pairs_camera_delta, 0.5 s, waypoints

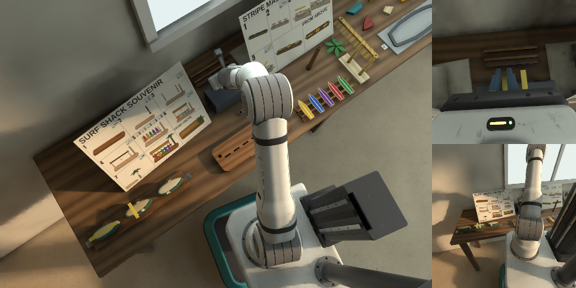R -4 -261 1230, -32 -21 92, 82 -55 16, 12. Base. Camera 1184, -1 -30 -96

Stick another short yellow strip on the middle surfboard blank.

position x=+0 y=-1 z=-31 rotation rx=-0.3 ry=-0.5 rz=-2.4 grip=-3 | base forward=+0 left=+0 turn_left=+0.0
